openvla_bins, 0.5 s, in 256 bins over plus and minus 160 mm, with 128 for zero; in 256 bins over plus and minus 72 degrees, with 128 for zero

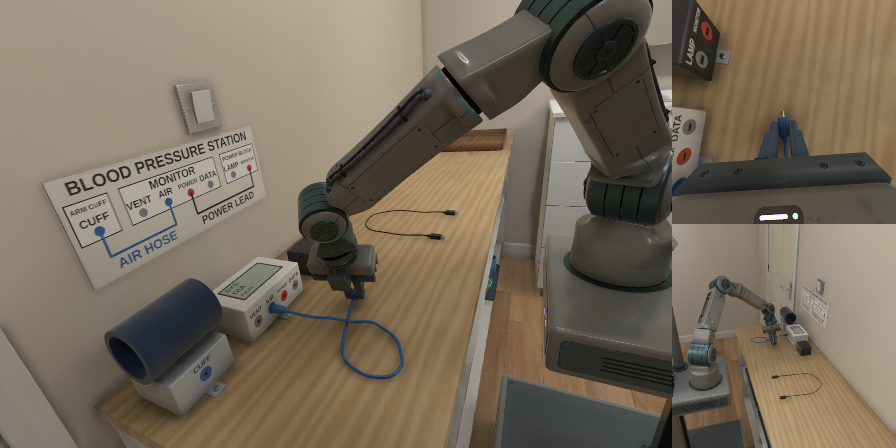R 36 129 658, 25 65 72, 95 -2 -31, 14. Base. Camera 1210, -14 -91 -39

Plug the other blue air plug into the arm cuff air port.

81 64 74 122 89 112 0 128 128 128
